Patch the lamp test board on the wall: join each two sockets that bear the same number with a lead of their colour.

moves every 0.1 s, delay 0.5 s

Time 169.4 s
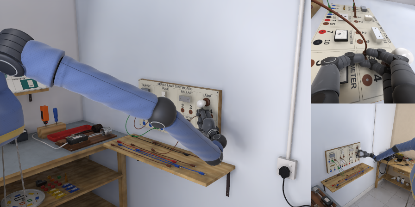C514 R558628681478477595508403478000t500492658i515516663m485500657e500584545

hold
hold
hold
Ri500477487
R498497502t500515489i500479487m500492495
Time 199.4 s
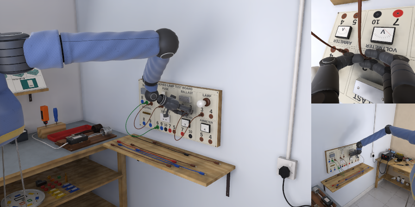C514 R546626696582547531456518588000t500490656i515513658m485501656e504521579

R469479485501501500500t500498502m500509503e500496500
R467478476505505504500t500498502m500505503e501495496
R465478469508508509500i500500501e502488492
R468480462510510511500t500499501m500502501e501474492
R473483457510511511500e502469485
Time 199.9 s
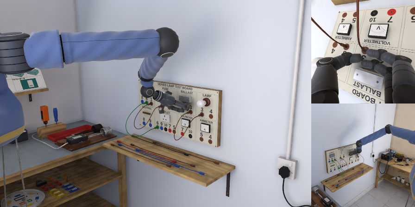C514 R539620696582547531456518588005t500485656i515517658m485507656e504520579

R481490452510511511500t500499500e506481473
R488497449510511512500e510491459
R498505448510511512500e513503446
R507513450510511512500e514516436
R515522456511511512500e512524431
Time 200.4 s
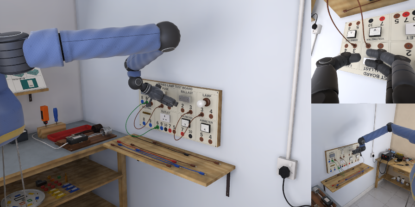C514 R522609682579553530463502593011t500483658i515517660m485516660e505512574

R521527464511510512500e508525430
R526531471511509512500e505525434
R529533478511509512500
R531536484511509512500
R532537489511509511500
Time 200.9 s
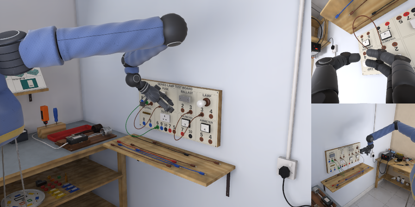C514 R519610655572564528483478596012t500482658i515517660m485517660e511509550

R533537495512509511500
R533538499512509512500e499510485
R533538502512509512500e501506496
R533538505512509511500
R532538508512509511500
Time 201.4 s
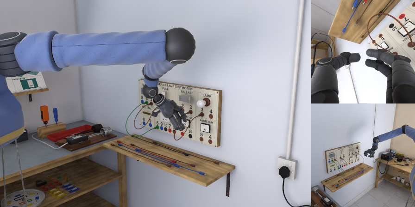C514 R534629641561574529509458590012t500482658i515517660m485517660e513521520

R530537511512509511500
R526532513512509511500
R522526512511508510500
R515519510507505506500
R509512508
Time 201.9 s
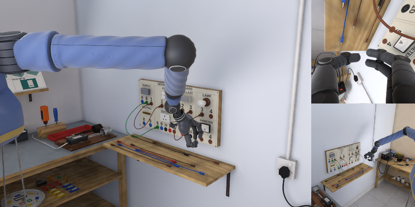C514 R551649641552579533533446578012t500482658i515517660m485517660e513526515

R504505505e500508511
Re500506504
R499498499501500500500
hold
R499499499t500501500
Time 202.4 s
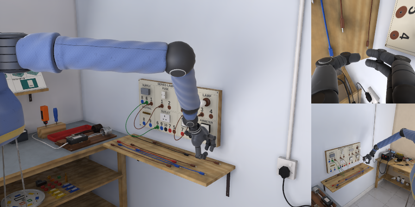C514 R566668648541581541556442559012t500482658i515517660m485517660e513531525

Rt500507505i500495503m500495503
Rt500529510i500496518m500496518
Rt500548506i500498526m500498526
Rt500557493i500496521m500496521
Rt500540488i500495509m500495509
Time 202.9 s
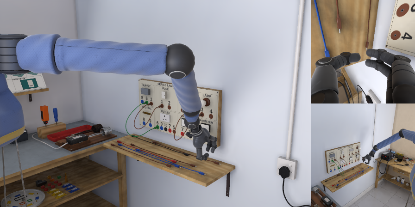C514 R568670650541581542556441558012t500482658i515517660m485517660e513533526

Rt500529484i500491501m500491501
Rt500522486i500490499m500491499
Rt500518487i500491500m500492500
R500500501t500518487i500491500
R508511510t500517486i500491499
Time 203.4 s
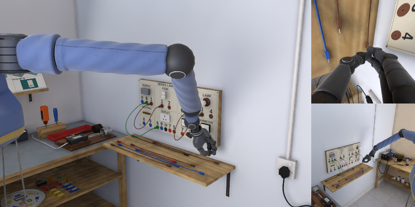C514 R568670650541581542556441558000t500518675i515523688m485523688e513533526

R517522520t500519485i500487498m500495500
R521528526t500520484i500488499m500494499
R520527524t500521483i500492499m500493499
R513520515t500519484m500489499
R505513505t500520483i500491499m500486499
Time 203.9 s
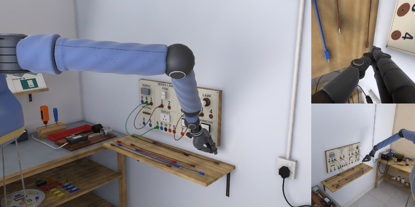C514 R568671650541581542556441558000t500523675i515530692m485530692e513533527

R500507500t500520482i500492499m500485498e496508514
R498504498t500519483i500494500m500488499
R495501495m500487498
R491499492t500526477i500494500
R488498489t500525477i500491499
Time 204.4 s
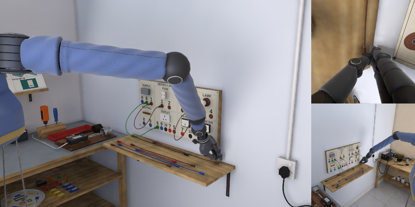C514 R578685662540581542557442558000t500523674i515529692m485530692e512542546

R487498488t500524477i500488499m500488499
R487498487t500523478i500488499m500489499
R487498487t500520481e501507487
R487498487t500521480
R487497489t500521480
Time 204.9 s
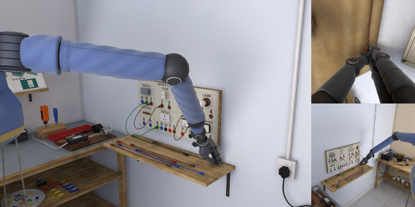C514 R577688660541581542556441558000t500521674i515529692m485528692e511543546

R493494494
R498490499
R499484500
R498479499499499500500
R497476498496493497500t500522481
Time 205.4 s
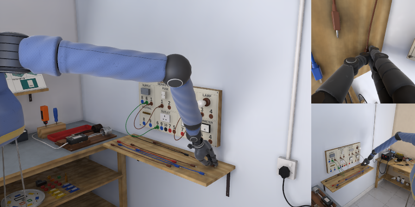C514 R570688654541581542556441558000t500520674i515527692m485526692e512543537

R496476497493488495500t500522480
R495478496492486494500t500522481
R495478495492485494500t500522480e501488496
R493478495492485494500t500522481
R493478494492485494500t500522480
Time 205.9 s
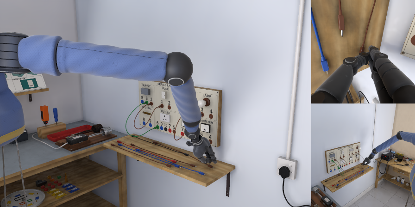C514 R568682652541581542556441558000t500519673i515525691m485525691e513540532

R492480492492485494500t500522481
R492479493493485493500t500522480
R491480492492485493500t500522481
R490480492492485494500t500522480
R490481491492485494500t500522481
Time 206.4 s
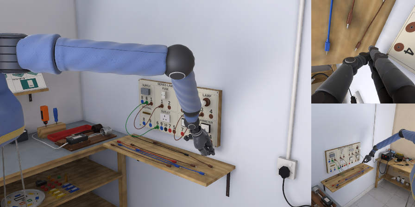C514 R566670650539582541531446578000t500519673i515525691m485525691e513533526

R491483491492486494500t500522480
R494488495495492497500t500522481
R497495498499498499500
hold
R499499499500500500500
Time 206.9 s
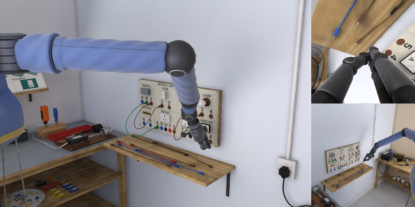C514 R562661646538583540503455589000t500519673i515525691m485525691e513530517

Rt500521482i500496499m500497499
Rt500509491i500507500m500507500
Rt500476506i500526500m500526500
Rt500434510i500555492m500549494
Rt500399503i500567486m500559489
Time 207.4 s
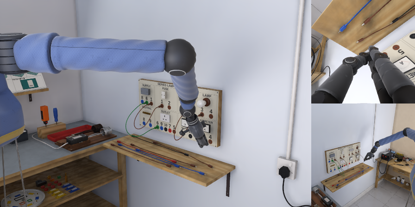C514 R560656643538584539486463592000t500519673i515525691m485525691e513529514

Rt500414494i500545487m500548487
Rt500448489m500530490
Rt500480493i500510495m500515494
Rt500495498m500508496
Rt500499500
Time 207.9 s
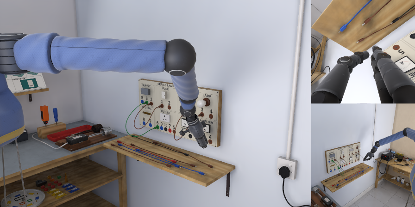C514 R560656643538584539486463592031t500493680i515547692m485545692e513529513

Rt500501501i500507497m500502499
hold
Rt500505501i500502497m500497499
Rt500515501i500490499m500488500
Rt500514501i500489498m500489499
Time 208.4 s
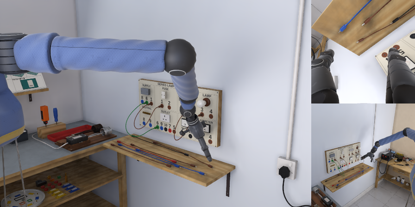C514 R560656643538584539486463592152t500406674i515586682m485590680e513529513

Rt500512501i500493498m500492499
Rt500507500i500493498m500492498
Rt500506500i500490499m500490499
Rt500505500i500489500m500490500
Rt500506500i500488500m500488500
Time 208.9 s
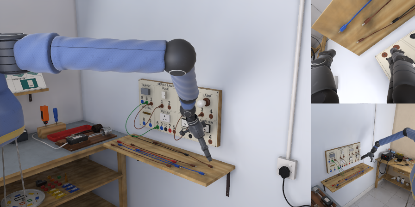C514 R560656643538584539486463592152t500410676i515588680m485588680e513529513

Rt500506500i500488500m500488500
Rt500507500i500489500m500489500
Rt500507500i500488500m500488500
Rt500508500i500488500m500488500
Rt500508500i500488495m500488495
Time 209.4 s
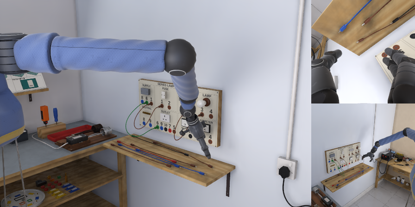C514 R560656643538584539486463592119t500428677i515569678m485570678e513529513

Rt500509500i500488489m500488489
Rt500509500i500487483m500487483
Rt500509498i500489487m500489487
Rt500512491i500490493m500490493
Rt500512486i500490498m500490498
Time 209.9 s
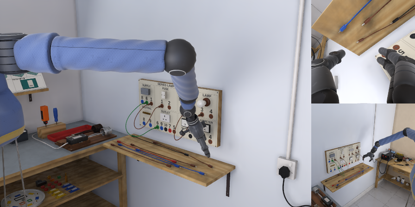C514 R560656643538584539486463592094t500437677i515553678m485553678e513529513

Rt500513485i500488500m500488500
Rt500510490i500495500m500495500
Rt500508496i500495500m500495500
Rt500506499m500497500
Rt500505500
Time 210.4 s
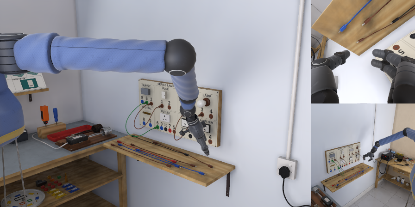C514 R560656643538584539486463592055t500454674i515531660m485531660e513529513

Rt500507500
Rt500506500
Rt500505500
Rt500501499i500498499m500498499
Rt500501500i500499500m500499500
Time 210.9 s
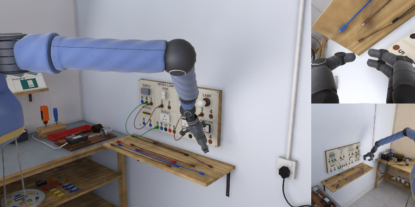C514 R560656643538584539486463592028t500470659i515521660m485521660e513529513

Rt500502499i500498499m500498499
Rt500502500i500501500m500501500
Ri500501500
hold
hold
hold
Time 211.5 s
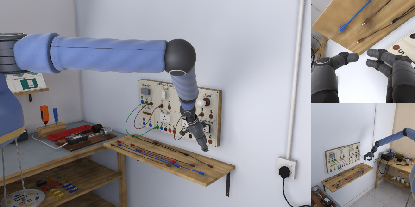C514 R560656643538584539486463592017t500479658i515518660m485518660e513529513

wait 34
R498488500498508499500
R496477500497516498500e502492520
R493466498496518498500
R490461494496518498500
R485469490495519497500
R483486488495519497500
R491515497495519498500e502500552
R502540507495520498500e498506573
